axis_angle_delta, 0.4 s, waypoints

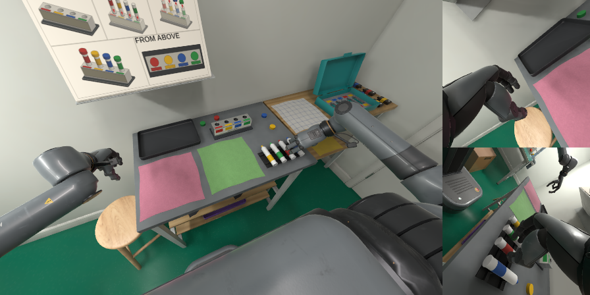R 394 -497 871, 35 -2 -94, 3 100 -1, 32, tips 17 23 123, 26 71 124, 6 71 124, -13 40 66. L 533 218 921, 0 0 -100, -100 -1 0, 48, tips 17 -15 124, 26 -79 125, 6 -79 124, -13 -40 67. Base. Head -22 51. Camera 121 -29 1411, 58 -24 -78, -37 -93 0

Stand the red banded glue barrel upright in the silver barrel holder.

right position: -0.1 0.2 -1.2; rotation: 0.14 -0.03 0.99 0.6; gripper: 3.2; thumb: 0.0 0.0 0.0; index: 0.0 0.0 0.0; middle: 0.0 0.0 0.0; ring: 0.0 -0.1 0.0
left position: 0.0 0.0 0.0; gripper: 4.8; thumb: 0.0 0.1 0.0; index: 0.0 0.0 0.0; middle: 0.0 0.0 0.0; ring: 0.0 0.0 0.0
base: 0.0 0.0 0.0
